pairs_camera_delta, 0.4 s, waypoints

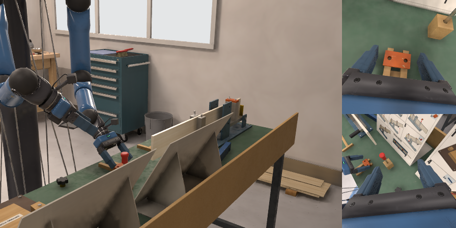R -248 35 1093, 67 54 50, 43 27 -86, 80. L -199 186 1446, 61 76 -22, -56 21 -80, 88. Base. Camera 634, 3 -96 -28

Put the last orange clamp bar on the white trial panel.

R: position x=+0 y=-1 z=+0 rotation rx=-0.1 ry=+0.0 rz=+0.3 | L: position x=+1 y=+10 z=+3 rotation rx=-0.1 ry=-0.8 rz=-0.3 | base forward=+0 left=+0 turn_left=+0.0
